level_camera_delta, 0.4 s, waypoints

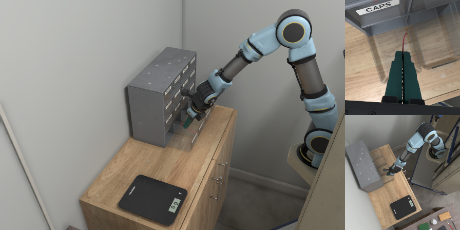R 51 831 1032, -30 90 31, 71 0 71, 1. Camera 941, -1 60 80, 100 1 0

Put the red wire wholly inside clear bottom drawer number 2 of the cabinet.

R521504589500497500499
